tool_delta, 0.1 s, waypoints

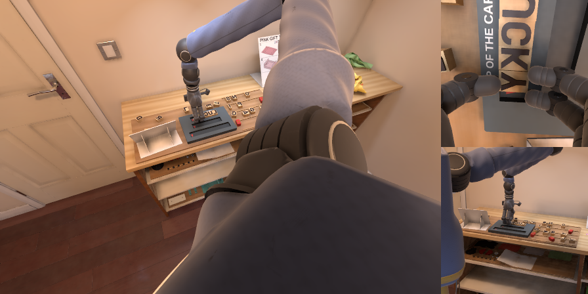R -134 673 755, -1 100 1, 36 1 -93, 28, tips 0 -27 159, 15 24 160, -15 24 160. Base. Head -59 51. Camera 710, 0 78 63, 100 0 0

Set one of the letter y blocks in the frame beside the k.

R500500500500500499497t500501500i500499500m500499500 E501500
